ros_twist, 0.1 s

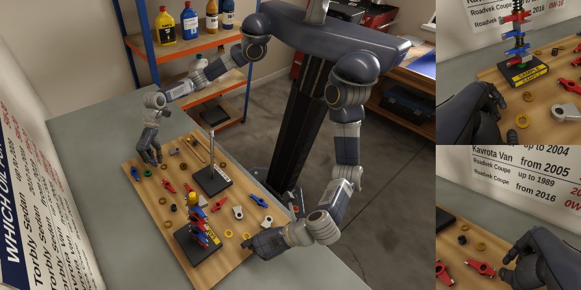R 618 -137 110, -9 46 -88, 98 19 0, 0, tips 15 36 124, 16 57 126, 6 43 74, -10 40 66, -21 39 60. L 500 291 53, -8 -46 -88, -99 17 0, 22, tips 17 -21 106, 17 -73 107, 6 -43 74, -10 -40 67, -22 -39 60. Base. Camera 792 462 808, -43 -55 -72, -79 61 1

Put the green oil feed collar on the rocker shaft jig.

right_twist: {linear: {x: 0.063, y: -0.118, z: -0.029}, angular: {x: 0.00, y: 0.00, z: 0.25}}
right_gripper: {position: 0.024}
right_thumb: {thumb_x: 0.000, thumb_y: -0.016, thumb_z: 0.000}
right_index: {index_x: 0.005, index_y: 0.014, index_z: 0.000}
right_middle: {middle_x: 0.000, middle_y: 0.000, middle_z: 0.000}
right_ring: {ring_x: 0.000, ring_y: 0.000, ring_z: 0.000}
right_little: {little_x: 0.000, little_y: 0.000, little_z: 0.000}
left_twist: {linear: {x: 0.000, y: 0.000, z: 0.000}, angular: {x: 0.00, y: 0.00, z: 0.00}}
left_gripper: {position: 0.023}
left_thumb: {thumb_x: 0.000, thumb_y: 0.000, thumb_z: 0.000}
left_index: {index_x: 0.000, index_y: 0.000, index_z: 0.000}
left_middle: {middle_x: 0.000, middle_y: 0.000, middle_z: 0.000}
left_ring: {ring_x: 0.000, ring_y: 0.000, ring_z: 0.000}
left_little: {little_x: 0.000, little_y: 0.000, little_z: 0.000}
cmd_vel: {linear: {x: 0.000, y: 0.000}, angular: {z: 0.00}}
